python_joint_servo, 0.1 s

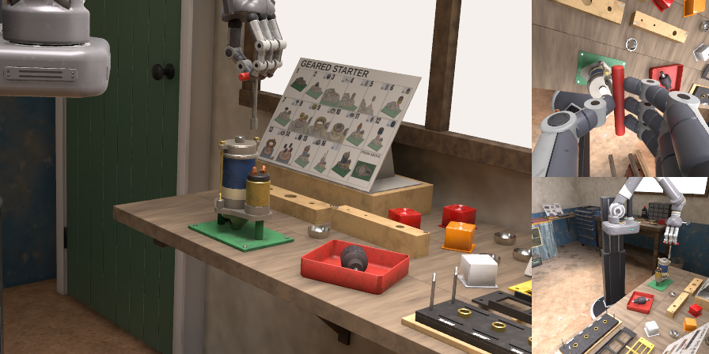R joints -81 29 -46 114 -5 51 66, 469 278 1160, 19 -17 -97, 67 -70 25, 10, tips 0 -19 176, 30 11 176, 0 14 178, -30 16 177. Torso joints 947. Base. Camera 200 -1597 1382, 15 96 -23, 99 -15 5
arm.servo_j([-1.405, 0.498, -0.806, 1.983, -0.089, 0.888, 1.144])
arm.gripper.move(0.010)
arm.move_thumb(0.000, -0.019, 0.176)
arm.move_index(0.030, 0.011, 0.176)
arm.move_middle(0.000, 0.014, 0.178)
arm.move_ring(-0.030, 0.016, 0.177)
torso.move(0.947)
base.move(0.000, 0.000, 0.000)

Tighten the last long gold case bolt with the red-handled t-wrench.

arm.servo_j([-1.343, 0.371, -0.710, 2.103, -0.142, 0.710, 0.849])
arm.gripper.move(0.000)
arm.move_thumb(0.000, 0.007, 0.163)
arm.move_index(0.030, -0.004, 0.169)
arm.move_middle(0.000, 0.002, 0.173)
arm.move_ring(-0.030, -0.004, 0.168)
